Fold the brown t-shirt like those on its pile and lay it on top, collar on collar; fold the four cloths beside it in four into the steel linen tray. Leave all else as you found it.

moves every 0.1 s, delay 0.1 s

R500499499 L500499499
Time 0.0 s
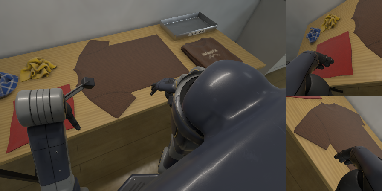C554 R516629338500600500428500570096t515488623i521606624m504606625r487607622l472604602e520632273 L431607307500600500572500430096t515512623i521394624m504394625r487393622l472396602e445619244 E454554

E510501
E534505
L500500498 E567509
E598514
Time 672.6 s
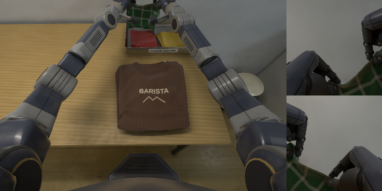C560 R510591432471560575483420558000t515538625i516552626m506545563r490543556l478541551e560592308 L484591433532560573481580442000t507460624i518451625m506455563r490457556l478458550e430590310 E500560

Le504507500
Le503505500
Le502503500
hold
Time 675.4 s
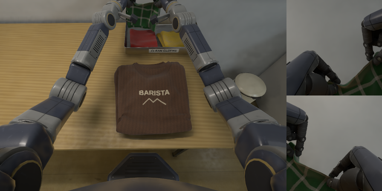C560 R510588428471560575483420558000t514538625i516552626m506545563r490543556l478541551e558598305 L484588428532560573481580442000t507460624i518451625m506455563r490457556l478458550e435598306 E500560

hold
hold
hold
hold
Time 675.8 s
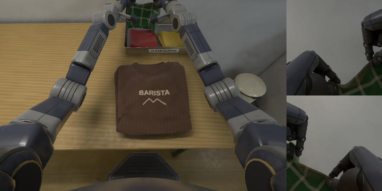C560 R510588428471560575483420558000t514538625i516552626m506545563r490543556l478541551e558598305 L484588428532560573481580443000t507460624i518451625m506455563r490457556l478458550e435598306 E500560

hold
hold
hold
hold
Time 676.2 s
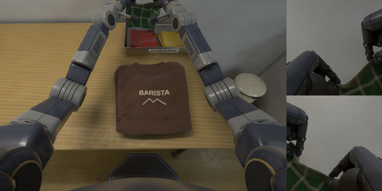C560 R510588428471560575483420558000t514538625i516552626m506545563r490543556l478541551e558598305 L484588428532560573481580442000t507460624i518451625m506455563r490457556l478458550e435598306 E500560

hold
hold
hold
hold
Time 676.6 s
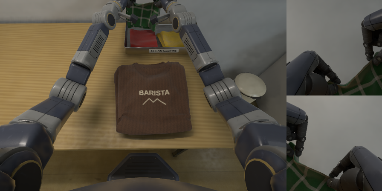C560 R510588428471560575483420558000t514538625i516552626m506545563r490543556l478541551e558598305 L484588428532560573481580442000t507460624i518451625m506455563r490457556l478458550e435598306 E500560

hold
hold
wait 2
R500499499
R499499503 L501499501
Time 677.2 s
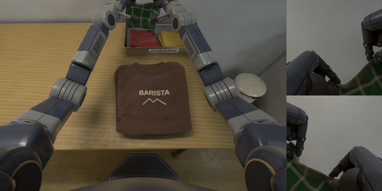C560 R510588428471560575483420558000t514538625i516552626m506545563r490543556l478541551e558598305 L484588428532560573481580442000t507460624i518451625m506455563r490457556l478458550e435598306 E500560

R499499509 L502499504
R499500515 L502499506
R499500518 L503500507
R501501517 L505499507500501500500
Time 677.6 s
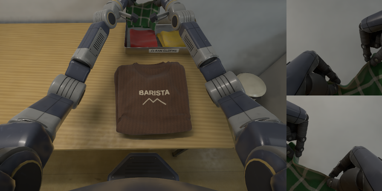C560 R509589434471560574483420558000t514538625i516552626m506545563r490543556l478541551e560588311 L485588431532560573481580442000t507460624i518451625m506455563r490457556l478458550e434593309 E500560

R502501516 L502500506e486472513
R502503513499500500500 L501502505500499500500e485467513
R501503508 L500504503499499500500e486463512
R501508505499500500500 L498509502498500500500e492467510
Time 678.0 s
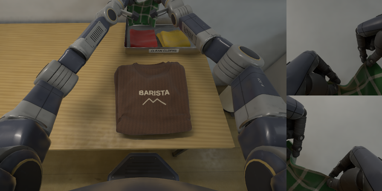C560 R510590441471561574483421558000t514538625i516552626m506545563r490543556l478541551e558570317 L486590435532560573481580442000t507460624i518451625m506455563r490457556l478458550e428580314 E500560

R500517503497500500500 L498517500497500500500e500478507
R500520500 L500520499497500500500
R500517497497501500500 L500518497497500500500
R501515494497501500500 L501514496497500500500
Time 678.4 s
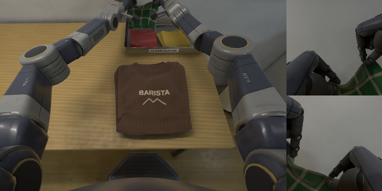C560 R510597443471563572484422561000t514538625i516552626m506545563r490543556l478541551e551570318 L485597437532563571481578440000t507460624i518451625m506455563r490457556l478458550e428573316 E500560

R501510493498500499500 L501511495497500500500
R501506494 L501506495
R500502495499500500500
R500500496 L500500496
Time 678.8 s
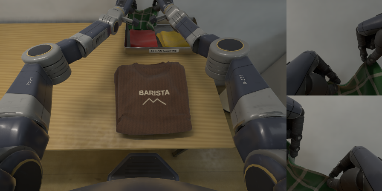C560 R510601442471565570483424563000t514538625i516552626m506545563r490543556l478541551e551571318 L485601437532565569482576437000t507460624i518451625m506455563r490457556l478458550e429574316 E500560

hold
hold
hold
hold
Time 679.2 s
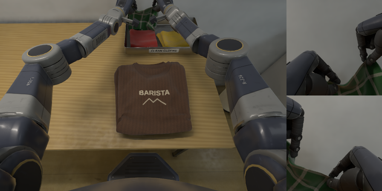C560 R510601442471565570483424563000t514538625i516552626m506545563r490543556l478541551e551570318 L485601436532565569482576437000t507460624i518451625m506455563r490457556l478458550e429574316 E500560

hold
hold
hold
R501496496
R501493497501500500500 L500497497
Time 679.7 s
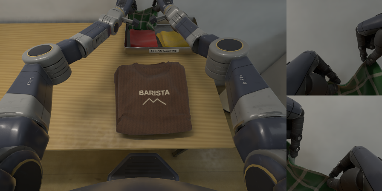C560 R510601442471565570483425563000t514538625i516552626m506545563r490543556l478541551e551570317 L485601436532565569482576437000t507460624i518451625m506455563r490457556l478458550e429574316 E500560

R501489497 L500496496501500500500
R501487497501500500500 L501496496
R503487497502501500500 L502496496501500500500
R503488497 L502495496502500500500
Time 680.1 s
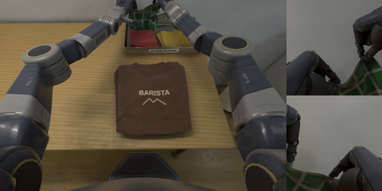C560 R510596443471564571484423562000t515538625i516552626m506545563r490543556l478541551e553569318 L485600437532564570482576438000t507460624i518451625m506455563r490457556l478458550e429574316 E500560

R504491497501500500500 L503496496
R505492497502500500500 L503496496501500500500
R509494496 L507495496
R511496496 L510495496
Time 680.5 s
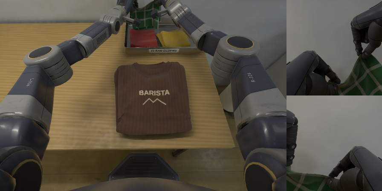C560 R512594443471563573483422561000t515538625i516552626m506545563r490543556l478541551e556569317 L487598436532563571482578439000t507460624i518451625m506455563r490457556l478458550e430575316 E500560

R510498497499500500500 L508496496
R505500497 L504498497
R502503497499500500500 L500500497499500501500
R500507496 L499501497
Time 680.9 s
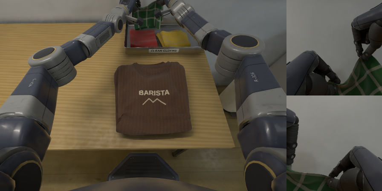C560 R514594443471564572483423562000t515538625i516552626m506545563r490543556l478541551e557568317 L490598436532563570481577439000t507460624i518451625m506455563r490457556l478458550e432576316 E500560

R500509496499500500500 L499502496498500500500
R501511496 L500502496
R500510496499500500500 L500502496
R500507496 L500501496
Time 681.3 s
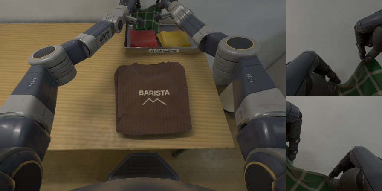C560 R515599442471565571483424563000t515538625i516552626m506545563r490543556l478541551e555569317 L489600436532565569481576438000t507460624i518451625m506455563r490457556l478458550e432575316 E500560

R500503496 L500500496
hold
hold
R500498497
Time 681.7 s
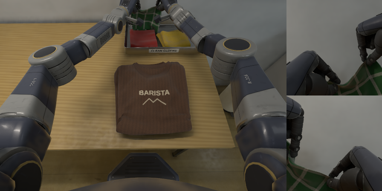C560 R515600442471565570483424563000t514538625i516552626m506545563r490543556l478541551e555570317 L489600436532565569481576438000t507460624i518451625m506455563r490457556l478458550e432575316 E500560

hold
hold
hold
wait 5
L500500500
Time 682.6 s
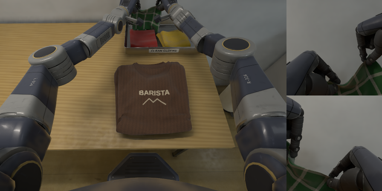C560 R514600443471565570483424563000t514538625i516552626m506545563r490543556l478541551e554570317 L489600436532565569481576438000t507460624i518451625m506455563r490457556l478458550e432575316 E500560

R500498496 L499499505
R500498496501501500500 L498497506
L498497504501500500500
R498504493500500500500 L497503497500500500500
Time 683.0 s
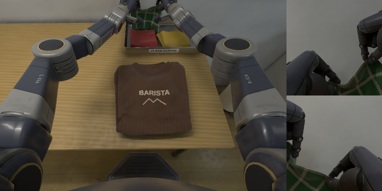C560 R514600442471564571484424563000t514538625i516552626m506545563r490543556l478541551e555570317 L489600440532565569481576438000t507460624i518451625m506455563r490457556l478458550e438569318 E500560

R497509490498500500500 L497508489498500500500
R497511488497500500500 L496510484497499500500
R497508488498500500500 L497508483
R497505489 L498504486499500500500
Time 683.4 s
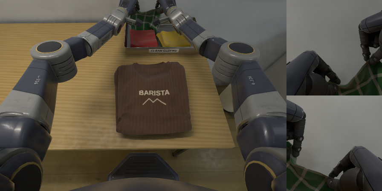C560 R513604440471566569484426565000t514538625i516552626m506545563r490543556l478541551e559574316 L488604436532566568482574436000t507460624i518451625m506455563r490457556l478458550e431576316 E500560

R499503490499500500500 L500501489
R499502492498500500500 L503500490499501500500
R499501492 L505500490e504521492
R498500492 L500499491499500500500e511532488
